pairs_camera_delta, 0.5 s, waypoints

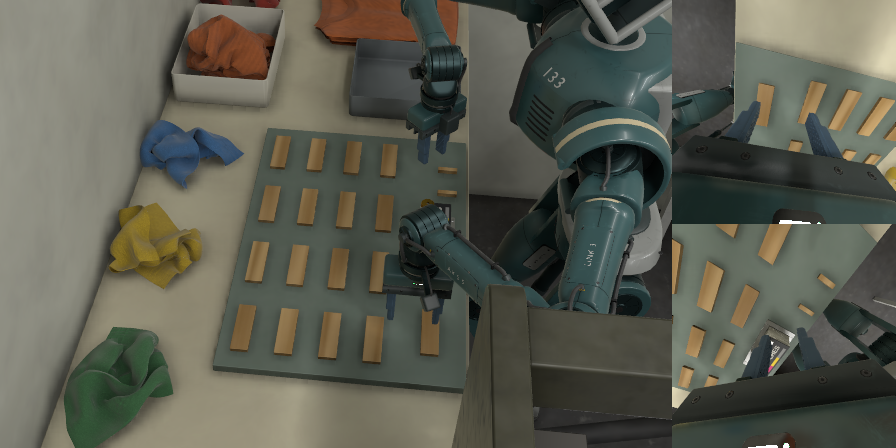R 186 -140 1759, -1 69 72, 78 -45 44, 36. L 130 151 1532, -2 69 72, -99 -9 6, 64. Base. Camera 1334, 2 -69 -72

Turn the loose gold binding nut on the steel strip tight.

R: position x=+0 y=-4 z=+1 rotation rx=+0.2 ry=+0.1 rz=-0.1 | L: position x=+0 y=+0 z=+0 | base forward=+0 left=+0 turn_left=+0.0
